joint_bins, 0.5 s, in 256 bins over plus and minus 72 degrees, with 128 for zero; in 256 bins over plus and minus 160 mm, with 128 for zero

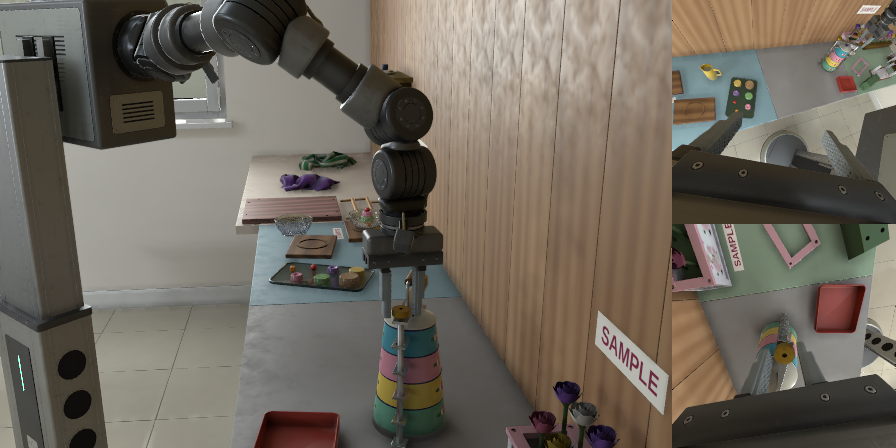R joints 61 113 -106 83 -48 15 15, 80 -777 239, 0 0 -100, -77 64 0, 35. L joints 131 22 -101 144 -35 -3 -33, 323 -10 532, 11 -61 -78, -96 -27 8, 110. Torso joints 929. Base. Camera -706 -1345 659, 72 64 -28, 66 -75 -2

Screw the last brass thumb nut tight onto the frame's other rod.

104 126 134 130 146 134 34 82 128 128 128 128 128 128 128 255 128 128 128 128
